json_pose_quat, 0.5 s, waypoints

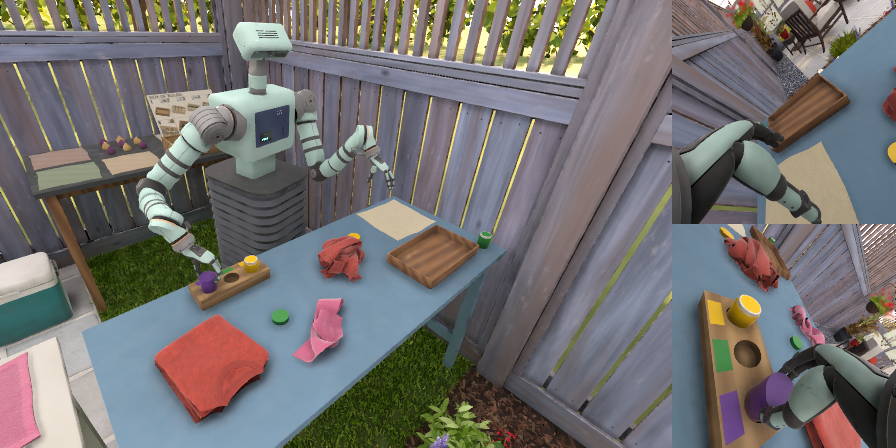R 257 -495 85, 2 -3 -100, 94 34 0, 43, tips 13 10 104, 18 64 105, 4 66 105. L 476 187 208, 0 0 -100, -100 0 0, 81, tips 13 10 103, 18 -89 104, 3 -90 105. Base. Camera 986 -942 775, -45 72 -53, 83 55 4
{"right": {"position": [0.257, -0.495, 0.085], "rotation": [0.016, 0.575, 0.818, -0.009], "gripper": 0.043, "thumb": [0.013, 0.010, 0.104], "index": [0.018, 0.064, 0.105], "middle": [0.004, 0.066, 0.105]}, "left": {"position": [0.476, 0.187, 0.208], "rotation": [0.000, 0.707, -0.707, -0.001], "gripper": 0.081, "thumb": [0.013, 0.010, 0.103], "index": [0.018, -0.089, 0.104], "middle": [0.003, -0.090, 0.105]}, "base": [0.000, 0.000, 0.000]}

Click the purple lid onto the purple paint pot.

{"right": {"position": [0.256, -0.495, 0.080], "gripper": 0.027, "thumb": [0.016, 0.042, 0.096], "index": [0.017, 0.045, 0.101], "middle": [0.004, 0.055, 0.103]}, "left": {"position": [0.476, 0.188, 0.208]}}
